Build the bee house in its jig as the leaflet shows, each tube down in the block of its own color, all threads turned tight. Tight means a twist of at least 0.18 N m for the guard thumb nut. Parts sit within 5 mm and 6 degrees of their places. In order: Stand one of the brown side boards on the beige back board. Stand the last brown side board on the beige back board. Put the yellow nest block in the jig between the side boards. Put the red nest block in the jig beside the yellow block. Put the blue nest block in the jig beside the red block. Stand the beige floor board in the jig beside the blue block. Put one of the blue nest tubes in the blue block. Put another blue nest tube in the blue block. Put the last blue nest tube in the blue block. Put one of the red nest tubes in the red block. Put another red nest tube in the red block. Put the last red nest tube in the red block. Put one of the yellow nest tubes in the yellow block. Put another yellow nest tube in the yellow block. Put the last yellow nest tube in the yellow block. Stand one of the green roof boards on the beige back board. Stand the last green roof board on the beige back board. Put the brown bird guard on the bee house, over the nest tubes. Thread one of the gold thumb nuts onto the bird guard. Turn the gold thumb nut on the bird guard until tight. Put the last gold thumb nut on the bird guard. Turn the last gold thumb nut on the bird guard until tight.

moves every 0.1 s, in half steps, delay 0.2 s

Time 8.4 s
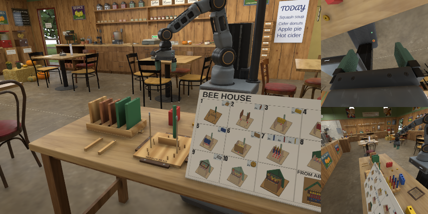C519 R509558577500600500415500552094e581468596

hold
R500494500
R500480500e500482500
R500464500e500464500
R500450500e502454501
R500450500e503456500
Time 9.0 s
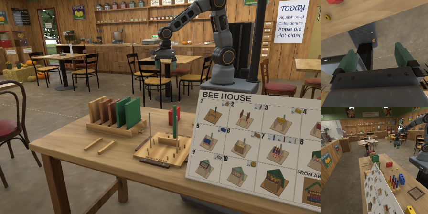C519 R509555577500600500415500552094e581467596

R500452500e502456501
R500458500e498456499
R500468500e494458498
R500484500e494472498
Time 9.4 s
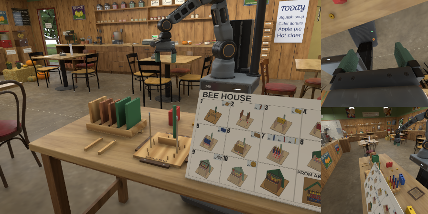C519 R509545577500600500415500552094e581458596

hold
hold
hold
hold
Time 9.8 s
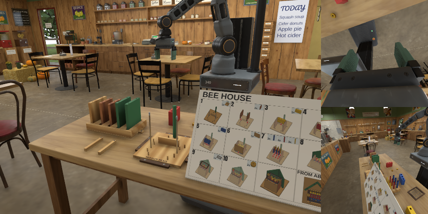C519 R509542577500600500415500552094e580452596

hold
B507500497
B520500493
B535500486
B548499481
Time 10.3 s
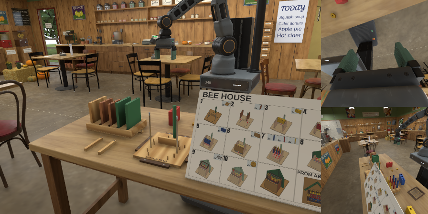C519 R509541576500600500415500552094e579452593

B556499477
B560499477
B560499478
B555499479
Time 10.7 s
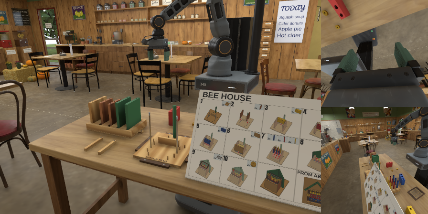C519 R495542564500600500418500557094e566452576

B546499483
B533499488
B518500494
hold
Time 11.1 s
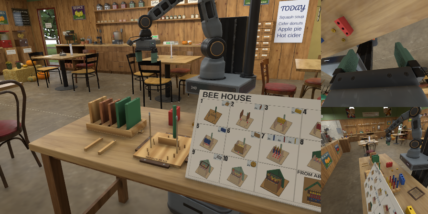C519 R482542553500600500421500561094e555452564

hold
hold
hold
hold
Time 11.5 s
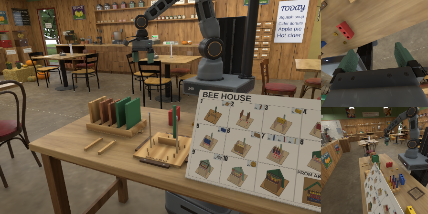C519 R479542551500600500422500562094e552452561

hold
R493504492500498500460
R484512480500496500460
R470522463500494500460
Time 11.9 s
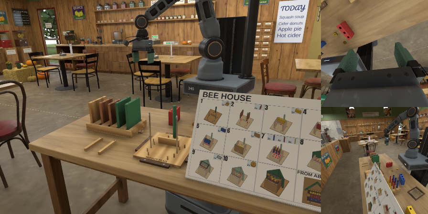C519 R479542551500600500422500562094e552452561

R457532449500492500500
R446538436500490500460
R440542428500488500460
R439544425499488502463
